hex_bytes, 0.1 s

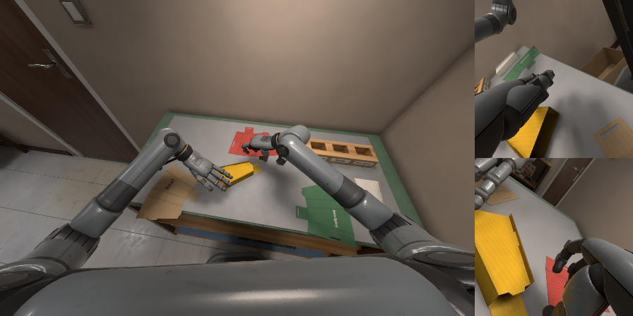R 75 563 424, -14 99 10, -84 -17 51, 28, tips 17 15 108, 27 77 109, 6 44 75, -13 40 66. L -129 573 305, 7 100 1, -92 6 39, 28, tips 58 -103 74, 33 -143 96, 6 -153 102, -22 -144 97. Base. Camera 632, 0 81 59, 100 0 0

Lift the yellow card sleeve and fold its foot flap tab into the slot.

7C67D2835800800800B4280080080080080080080080080080080080075F7947E37C881199CB5C800800800800800800800800800800800800800800800
